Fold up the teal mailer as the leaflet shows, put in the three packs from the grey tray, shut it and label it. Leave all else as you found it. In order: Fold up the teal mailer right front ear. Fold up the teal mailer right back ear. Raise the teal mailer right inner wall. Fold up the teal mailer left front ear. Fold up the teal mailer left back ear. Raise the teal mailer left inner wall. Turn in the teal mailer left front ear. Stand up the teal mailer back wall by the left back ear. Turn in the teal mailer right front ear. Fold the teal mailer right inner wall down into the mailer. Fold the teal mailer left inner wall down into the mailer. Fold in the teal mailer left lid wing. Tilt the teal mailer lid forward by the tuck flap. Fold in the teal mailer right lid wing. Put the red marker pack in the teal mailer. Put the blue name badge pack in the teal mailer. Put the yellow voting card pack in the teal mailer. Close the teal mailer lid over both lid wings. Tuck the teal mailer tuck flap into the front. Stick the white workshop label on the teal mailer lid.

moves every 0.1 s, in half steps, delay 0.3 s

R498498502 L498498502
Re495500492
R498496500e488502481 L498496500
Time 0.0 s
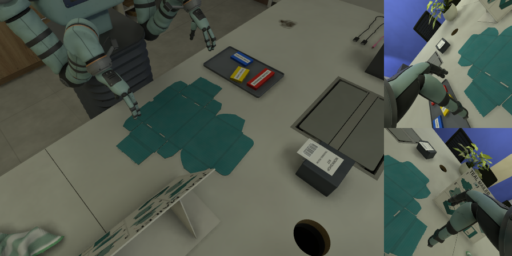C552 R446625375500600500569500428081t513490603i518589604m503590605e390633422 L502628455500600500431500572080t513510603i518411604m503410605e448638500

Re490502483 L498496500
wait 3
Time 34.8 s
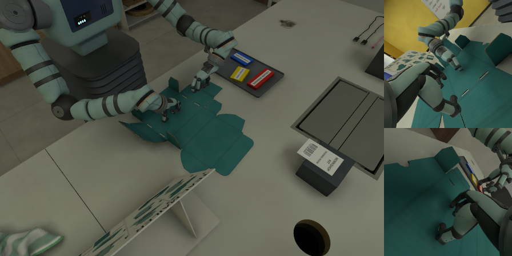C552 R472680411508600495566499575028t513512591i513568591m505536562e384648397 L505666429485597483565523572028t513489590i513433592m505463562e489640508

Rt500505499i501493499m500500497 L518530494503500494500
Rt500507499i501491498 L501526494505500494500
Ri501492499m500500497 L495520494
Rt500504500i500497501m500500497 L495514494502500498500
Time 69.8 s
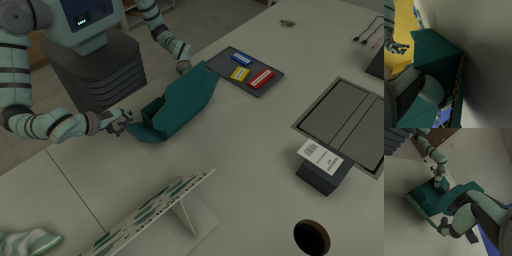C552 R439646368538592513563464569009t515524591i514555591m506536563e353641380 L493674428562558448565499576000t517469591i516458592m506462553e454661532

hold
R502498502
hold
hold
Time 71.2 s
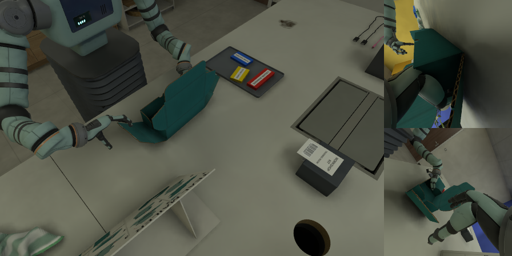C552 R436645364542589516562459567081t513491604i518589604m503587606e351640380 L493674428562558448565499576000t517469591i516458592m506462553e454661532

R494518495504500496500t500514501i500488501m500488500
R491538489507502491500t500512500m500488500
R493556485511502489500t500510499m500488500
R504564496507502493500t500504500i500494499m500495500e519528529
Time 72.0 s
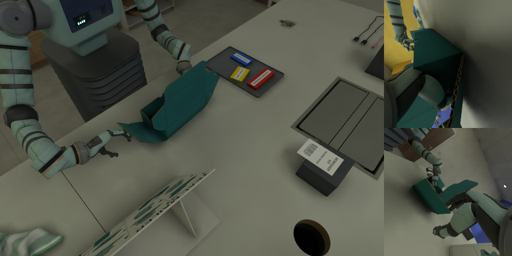C552 R436661362549585522559450563050t513508605i518571606m503571605e354647387 L493674428562558448565499576000t517469591i516458592m506462553e454661532

R529476532511502485500t500494500i500500501m500503500
R540470545516504481500i500502500
R549472556518504478500t500496500i500501500m500501500
R555484561516502481500t500496500i500503499m500503500
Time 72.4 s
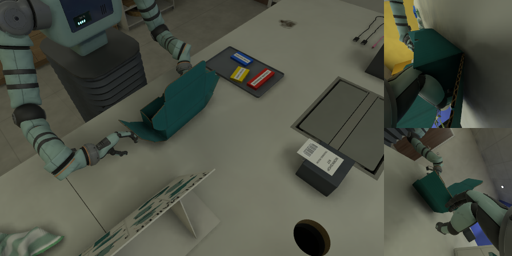C552 R440663366552582525557445561041t513514604i518569605m504568605e356649389 L493674428562558448565499576000t517469591i516458592m506462553e454661532

R558498563513502483500i500502500
R553512558505504490500t500495500i500504500m500506500e537524553
R547522552498504496500t500498500i500502500m500502500
R538526543490506501500t500497500i500504500m500503500e515512533
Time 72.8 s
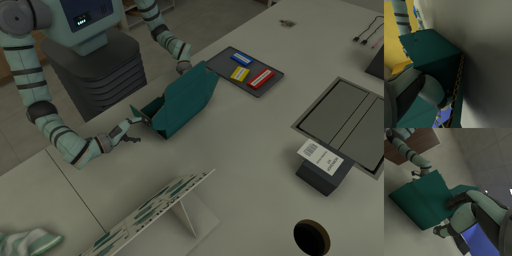C552 R453658379565568533548429551053t513507604i518572605m504572605e363655399 L493674428562558448565499576000t517469591i516458592m506462553e454661532

R531528535482508506500m500501500e500508520
R525522528473508512500e495504510
R518512521465508517500t500501500i501498500m500498500
R513508515462508521500t500507500i500496500
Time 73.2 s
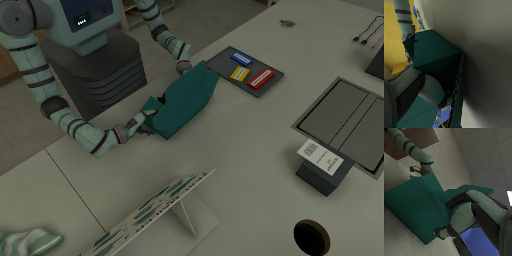C552 R462664388567570526550432553060t513503604i517577605m503576605e367658407 L493674428562558448565499576000t517469591i516458592m506462553e454661532

R509508511464506523500t500509500i500494500m500498500
R506506505468502521500t500508500i500495500m500498500
R504508502471502519500t500507500i500494500m500496500
R504508502475502518500t500505500m500496500e512496495
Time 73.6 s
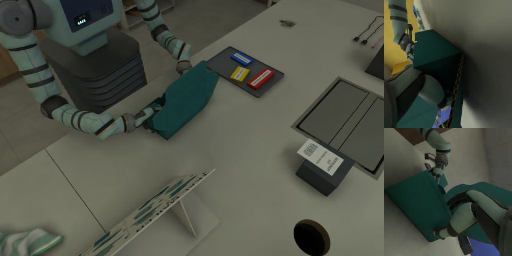C552 R464667391556583502562457566053t513508604i517575605m503574605e366658407 L493674428563558448564499576000t517469591i516458592m506462553e454661532

R504508502477502516500t500505500i500494501m500496500
R502510500479500514500t500505499i500494500m500496499
R500512498483500510500m500496500
R500510500485500507500t500505500i500495500m500496500
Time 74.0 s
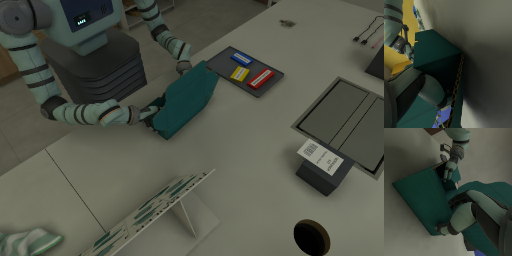C552 R465669391545588484567479571043t513514604i517570605m504570605e368657405 L493674428563558448564499576000t517469591i516458592m506462553e454661532

R500510500487500507500i500496500m500497500
R498508498489500507500t501504500i500495500m500497500
R498506498493500507500t501505499i500495499m500497499
R498504498t501505499i500494499m500497500
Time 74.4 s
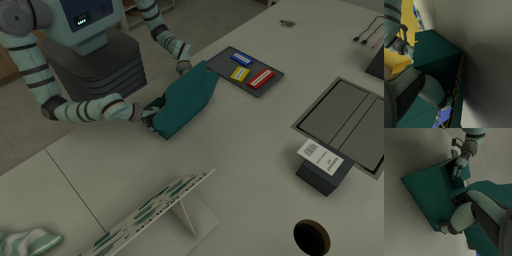C552 R464672390539588474568492573034t513518604i517566605m504565605e369657405 L493674428563558448564499577000t517469591i516458592m506462553e454661532

R498504496t500505499m500497500
R498502496t500505499i500494500m500497500
R496500498t500506499i500494500m500497500
R496500498t500506499i500493499m500497500
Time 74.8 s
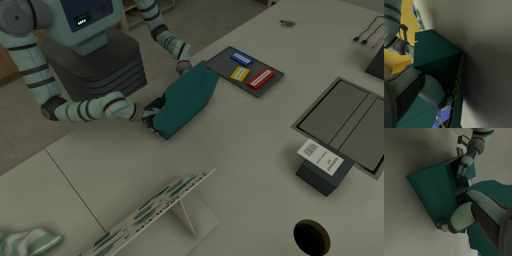C552 R464673389536588471568496573028t513522604i517563605m504562605e369657404 L493674428563558448564499577000t517469591i516458592m506462553e454661532

R498500496t501507499i500492499m500496500
R498500496t501508498i500490498m500495499
R498500496t501508498i500489498
R497502494t501510497i500488497m500494498
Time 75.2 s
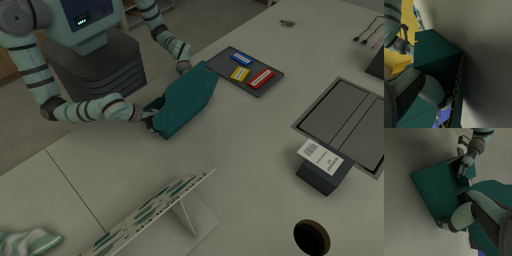C552 R463673389537588471568496573021t513526603i517561605m504560605e368657404 L493674428563558448564499577000t517469591i516458592m506462553e454661532

Rt501510497i500487497
R495502494t501511497m500493498
Rt501511496i500486496
R497500494502502498500t501512496i500485496
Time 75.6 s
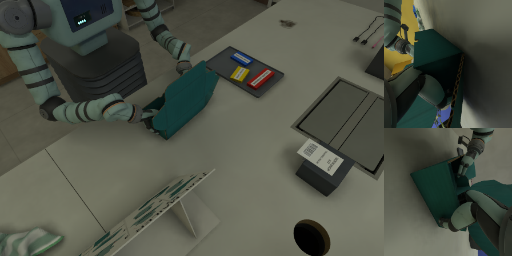C552 R463673388537588471568496573019t513528603i517560605m504559605e368657404 L493674428563558448564499577000t517469591i516458592m506462553e454661532

R497500494506502495500t501513496i500484496m500492498
R497500494507500493500t501513495i500483495
R497498494507500493500t501514495m500491497
R497498494504502496500
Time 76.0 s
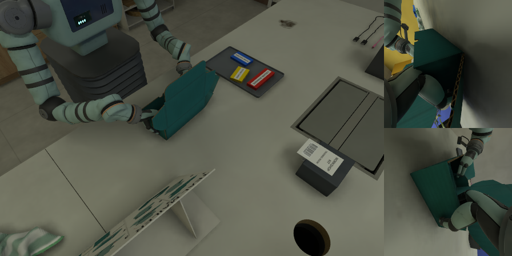C552 R462673388538588473568493573018t513529603i518560605m503559605e367657404 L493674428563558448564499577000t517469591i516458592m506462553e454661532

Rt501515494i498481494m500490496
hold
R500498496500500500500t501517493i499480494m500489496
hold
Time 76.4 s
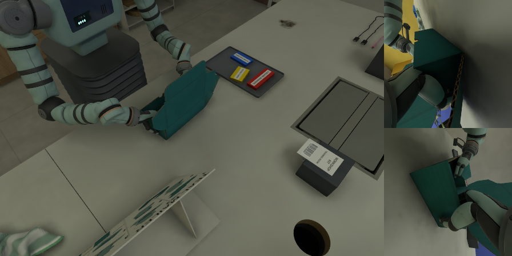C552 R462673388541588476568488572017t513530603i518560605m503559605e366657405 L493674428563558448564499577000t517469591i516458592m506462553e454661532

R500498498t502519492i500481494m501489497
Rt502520491i499482493
Rt502520491m500491497
Rt502515494i499489496m500494498
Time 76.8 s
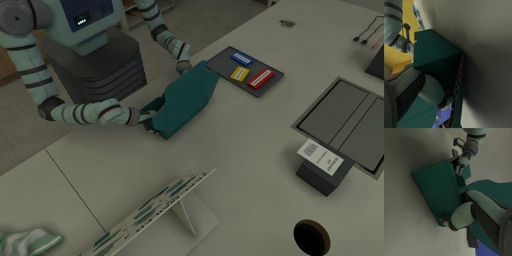C552 R462673388541588476568488572008t513533602i518552604m503553604e366657405 L493674428563558448564499576000t517469591i516458592m506462553e454661532

R500498502502500498500
R500496502507500493500e499506510
R500496500509500491500t502516493i499488495m500492497
Rt502518492i498487494
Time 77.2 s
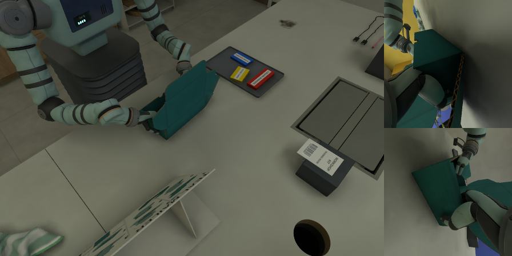C552 R462673387542588476568487572004t513534602i518550604m504551604e365657405 L493674428562558448565499576000t517469591i516458592m506462553e454661532

Rm500491496
hold
Rt504521490i500484493m501489495
Rt505524488i501482492m501488495
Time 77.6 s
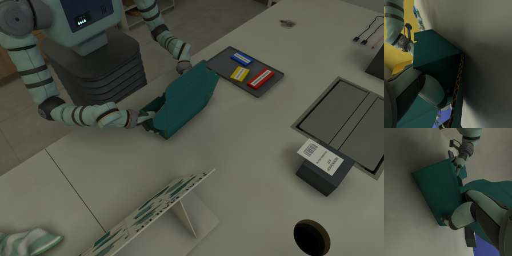C552 R462673388545587480567481572004t512534602i517550604m503552604e365658406 L493674428562558448565499576000t517469591i516458592m506462553e454661532

Rt505525487
hold
Rt505523488m500489495
R502496500498500498500t505518492i503486495m500490496
R502498502494500497500t504514494i503489496m500492496
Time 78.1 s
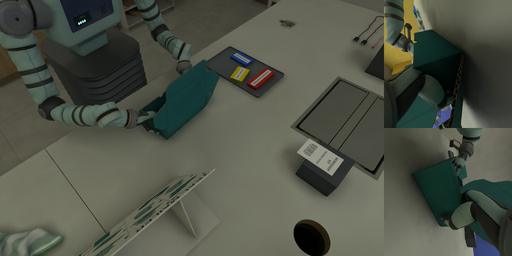C552 R462673388545587480567482572003t511534602i514550604m504551604e365658406 L493674428562558448565499576000t517469591i516458592m506462553e454661532

R500500502488502495500t503511496i502490497
R500500504479502494500t502510497i501492497m500493497
R503500506473502492500t501505498i500495498m500495497
R503502506469502491500t501504499i500497499m500496498e484508521
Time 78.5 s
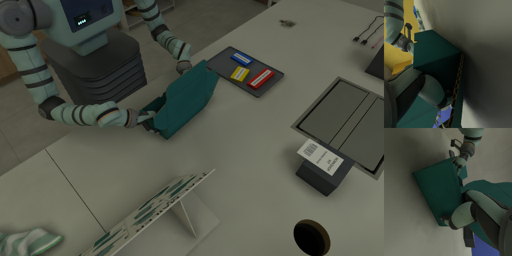C552 R462673388547585477567483572004t513534602i517550604m504551605e365658407 L493674428562558448565499576000t517469591i516458592m506462553e454661532

R503500506469502491500e479504508
R502500504473502492500i500498499m500498499
R502500504479500494500m500497499
R502500504488500495500i500497499
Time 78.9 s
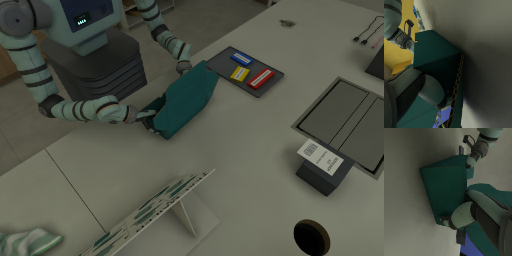C552 R462673388552574457568496574006t513531603i518550604m504550604e361660411 L493674428563558448564499576000t517469591i516458592m506462553e454661532

R502506502494500499500t499508498
R500512502t499509497i500496499
R500516502t499511496i500496499m500497499
R502520500498500498500t501511496i499495499m500498500
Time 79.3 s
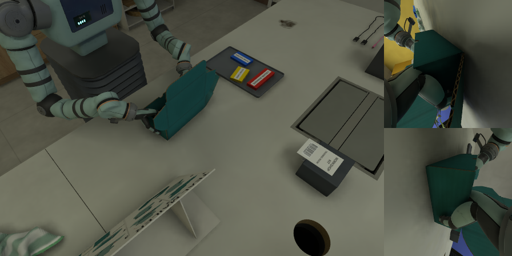C552 R463673388553568450568501574006t514531604i518549604m504549604e359661413 L493674428563558448564499576000t517469591i516458592m506462553e454661532

R502522500t501511496
R502522500
R502524498i500495498
R502524498
